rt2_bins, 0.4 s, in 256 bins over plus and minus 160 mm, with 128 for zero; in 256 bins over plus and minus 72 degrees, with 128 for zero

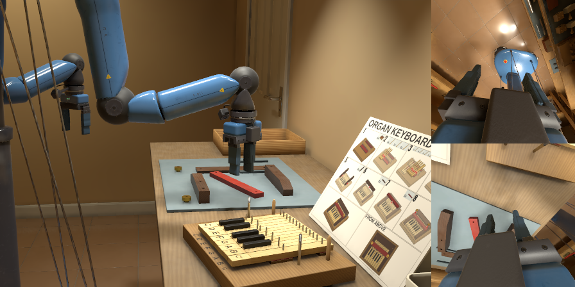R 300 -494 976, 0 -1 -100, -98 19 0, 42. L 345 216 985, 0 0 -100, 0 -100 0, 94. Base. Camera -713 -1118 1300, 80 56 -21, 58 -82 2

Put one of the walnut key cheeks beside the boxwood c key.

0 164 208 126 128 128 92 142 128 128 128 128 128 128 0 128 128 128
